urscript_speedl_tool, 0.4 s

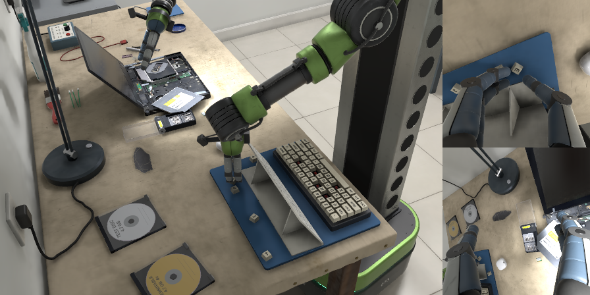R -265 602 1118, -42 83 -38, -18 33 93, 126, tips 0 -75 146, 12 74 147, -12 74 147. L -22 780 823, 0 100 1, 8 -1 100, 20, tips 0 19 145, 12 -18 146, -12 -18 147. Base. Camera 824, -5 64 76, 100 7 0

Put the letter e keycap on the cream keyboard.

speedl(in_tool([0.000, 0.000, 0.000, 0.00, 0.00, 0.00]), a=5) # right
rq_move(0) # right
set_thumb([0.000, 0.000, 0.000]) # right
set_index([0.000, 0.000, 0.000]) # right
set_middle([0.000, 0.000, 0.000]) # right
speedl(in_tool([0.001, 0.002, 0.031, 0.03, -0.01, 0.03]), a=5) # left
rq_move(213) # left
set_thumb([0.000, 0.000, 0.000]) # left
set_index([0.000, 0.000, 0.000]) # left
set_middle([0.000, 0.000, 0.000]) # left
set_base([0.000, 0.000, 0.000])
